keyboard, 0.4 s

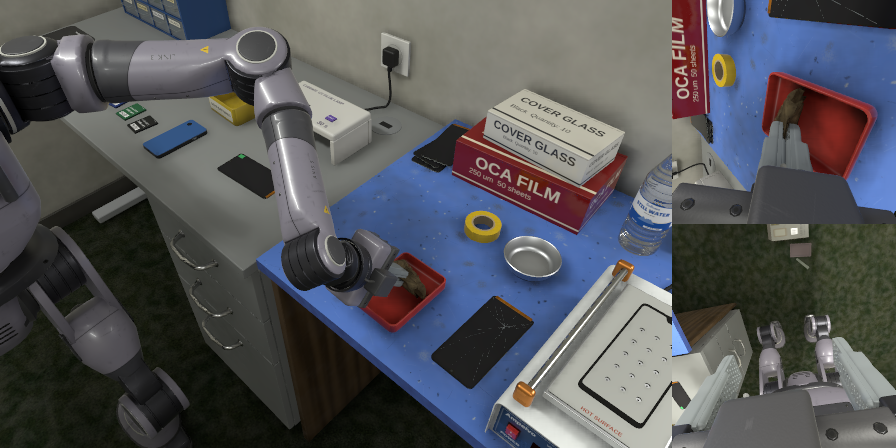R -339 275 219, 0 100 0, -71 0 -71, 94. L 60 606 508, 52 71 47, -52 70 -49, 5. Camera 667, -3 70 71, 100 5 0

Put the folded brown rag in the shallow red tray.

L> a10 f26 s9 x5
